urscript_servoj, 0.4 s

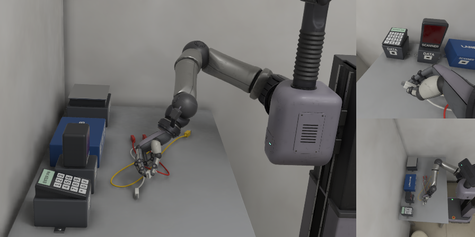R joints 110 28 71 118 61 52 -43, 462 114 70, -2 67 -75, 94 -25 -25, 5, tips 12 29 104, 19 46 106, 5 48 105, -9 35 47. Torso joints 698. Base. Camera 495 1254 649, -8 -93 -35, -100 6 6
servoj([1.9222, 0.4919, 1.2428, 2.0540, 1.0722, 0.9051, -0.7497])
rq_move(239)
set_thumb([0.012, 0.029, 0.104])
set_index([0.019, 0.046, 0.106])
set_middle([0.005, 0.048, 0.105])
set_ring([-0.009, 0.035, 0.047])
set_torso([0.698])
set_base([0.000, 0.000, 0.0000])

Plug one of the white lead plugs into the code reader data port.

servoj([1.8678, 0.5531, 1.3000, 2.0054, 1.2116, 0.8657, -0.6041])
rq_move(255)
set_thumb([0.014, 0.044, 0.099])
set_index([0.017, 0.036, 0.102])
set_middle([0.005, 0.043, 0.102])
